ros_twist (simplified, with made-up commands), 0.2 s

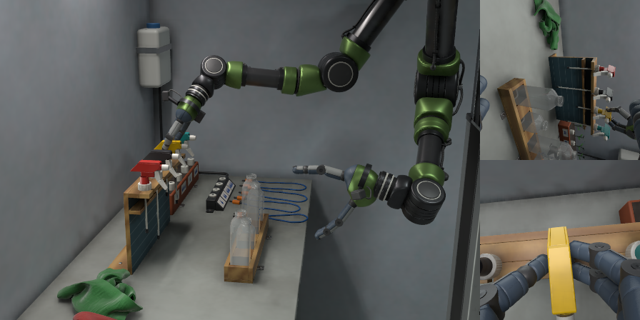R 737 -50 283, 52 1 -85, 0 -100 -1, 14, tips 0 -16 145, 12 16 147, -12 16 147. L 328 272 255, 92 -6 -39, 37 -18 91, 126, tips 0 75 145, 12 -74 147, -12 -74 147. Base. Camera 285 1532 712, 15 -95 -28, -99 -16 0

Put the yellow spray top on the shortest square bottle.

right_twist: {linear: {x: -0.055, y: -0.001, z: 0.021}, angular: {x: -0.07, y: 0.02, z: -0.02}}
right_gripper: {position: 0.000}
right_thumb: {thumb_x: 0.000, thumb_y: 0.034, thumb_z: -0.018}
right_index: {index_x: 0.000, index_y: -0.034, index_z: -0.015}
right_middle: {middle_x: 0.000, middle_y: -0.031, middle_z: -0.015}
left_twist: {linear: {x: 0.000, y: 0.000, z: 0.000}, angular: {x: 0.00, y: 0.00, z: 0.00}}
left_gripper: {position: 0.126}
left_thumb: {thumb_x: 0.000, thumb_y: 0.000, thumb_z: 0.000}
left_index: {index_x: 0.000, index_y: 0.000, index_z: 0.000}
left_middle: {middle_x: 0.000, middle_y: 0.000, middle_z: 0.000}
cmd_vel: {linear: {x: 0.000, y: 0.000}, angular: {z: 0.00}}
